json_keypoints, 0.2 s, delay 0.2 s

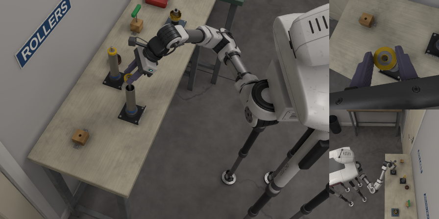R 722 -132 254, 62 14 -77, 21 -98 -1, 36. Base. Camera 653 649 1224, -5 -55 -84, -100 3 4
{"arm": {"points": [647.0, -148.9, 346.6, 715.7, -104.3, 254.5, 727.4, -159.4, 253.7]}, "base": [0.0, 0.0, 0.000]}

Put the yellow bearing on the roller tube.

{"arm": {"points": [646.7, -149.9, 334.7, 719.3, -123.0, 242.5, 723.5, -142.8, 242.2]}, "base": [-0.1, -0.2, 0.000]}
